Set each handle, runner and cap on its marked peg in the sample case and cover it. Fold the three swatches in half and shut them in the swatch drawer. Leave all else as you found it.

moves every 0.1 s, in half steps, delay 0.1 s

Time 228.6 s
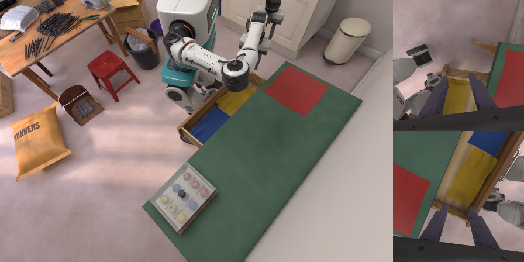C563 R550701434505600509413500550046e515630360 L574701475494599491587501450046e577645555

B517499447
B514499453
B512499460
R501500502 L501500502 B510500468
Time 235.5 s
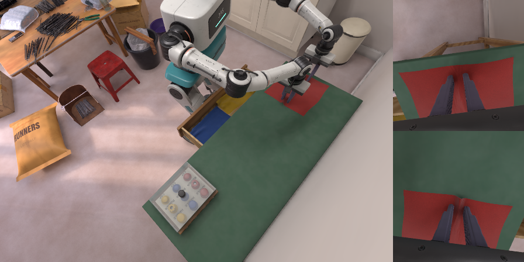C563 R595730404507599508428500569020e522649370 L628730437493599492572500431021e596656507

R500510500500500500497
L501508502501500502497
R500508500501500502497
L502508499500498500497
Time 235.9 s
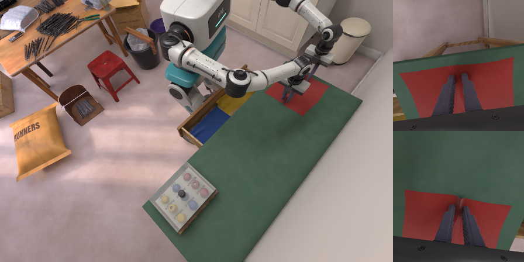C563 R595730404508599507428500569015e522649370 L628730438493599492572500431016e596656507

R500510500500498500497
L501508502500500500497
R497508499500500500497
L501508502501500502497
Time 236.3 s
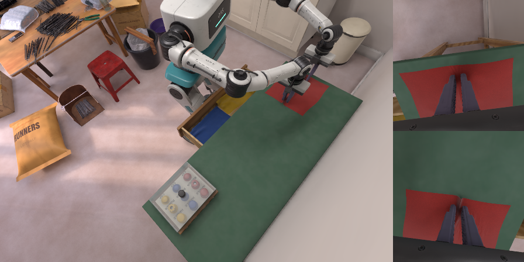C563 R595730404508599508427500569011e522649370 L628730437493599492572500431012e596656507

R499508498501500502497
L501508502500500500497
R497510499499500503497
hold
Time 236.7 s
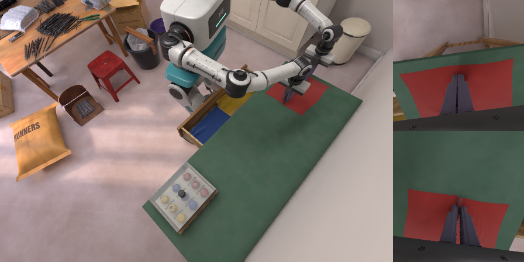C563 R595730404508599508428500569002e522649370 L628730437493599492572500431000e596656507

hold
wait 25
L499498503501498502500
L499490503
L502490499
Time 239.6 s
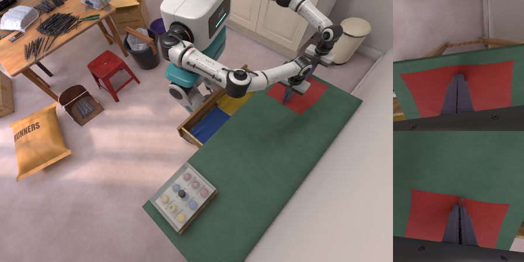C563 R595730404508599508428500569002e522649370 L628730438493599493573500431000e596656508

R497510499500500500500
hold
hold
L495502496500500500540
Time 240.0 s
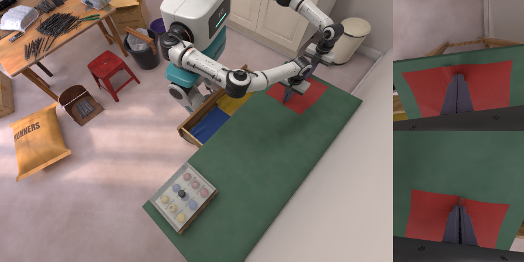C563 R595730404508599508428501569002e522649370 L628729438493599492573500431000e596656507

L492502490500500500540
L493502492500500500540
L499504498500500500540
L500508500500500500530
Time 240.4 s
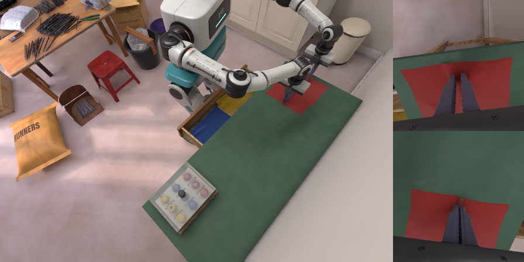C563 R595730404508599508428501569002e522649370 L627729436493599492573500431033e596656507

L500510500
L500508500
hold
hold
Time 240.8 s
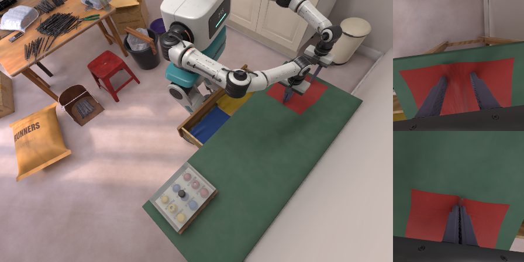C563 R595730404508599508428501569002e522649370 L627730436493599492573500431052e596656507

hold
L502504499
L502506499
hold
L500508500
hold
L502510499
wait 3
L500508500
hold
L502508499501500502500
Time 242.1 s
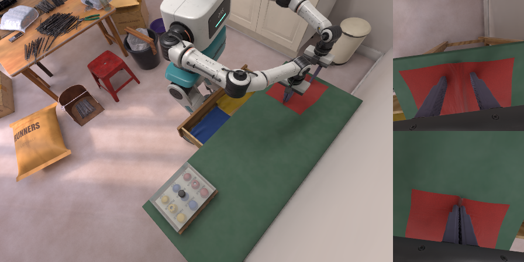C563 R595730404508599508428501569002e522649370 L627730436493599492573500431052e596656507

hold
hold
L500510500500500500497
hold
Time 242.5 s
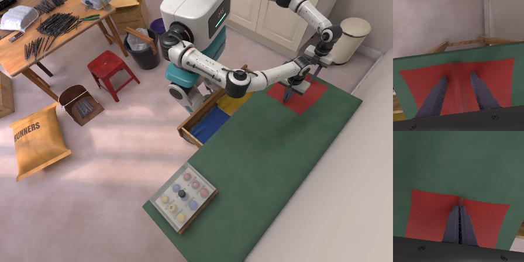C563 R595730404508599508428501569002e522649370 L627730436493599492573500431052e596656507

hold
hold
L500508500501500502497
hold
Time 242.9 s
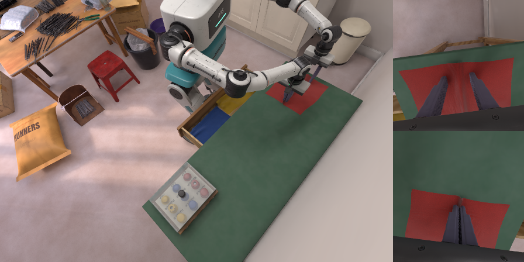C563 R595730404508599508428501569002e522649370 L627730436493599493573500431047e596656506

L498508501501500502497
L498510501
L498510501501500502497
hold
